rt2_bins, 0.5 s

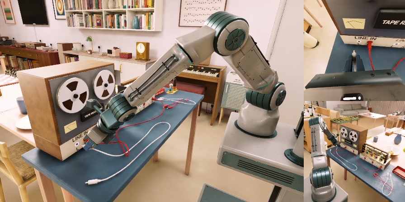R 581 461 870, 61 13 -78, 20 -98 -1, 11. Base. Camera 138 806 1264, 45 -81 -38, -87 -49 3

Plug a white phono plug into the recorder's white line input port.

0 150 124 114 128 127 99 254 128 128 128
